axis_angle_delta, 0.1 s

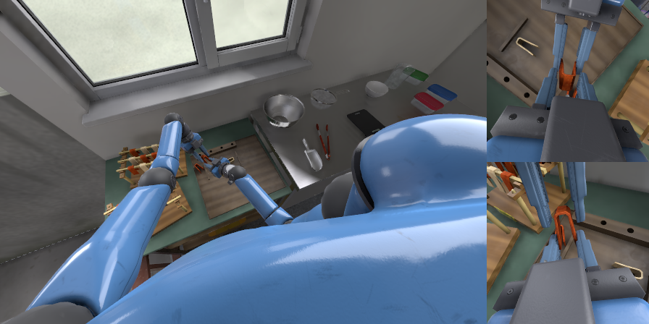R 559 -24 132, 76 44 -48, 53 -85 6, 29. L 583 -7 167, -40 -29 -87, -52 85 -4, 34. Base. Camera 92 -26 877, 47 -19 -86, -38 -92 0

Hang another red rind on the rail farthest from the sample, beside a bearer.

right position: 0.0 0.0 0.0; gripper: 2.7
left position: -0.3 -0.2 -0.6; rotation: 0.67 0.74 -0.01 0.4
base: 0.0 0.0 0.0
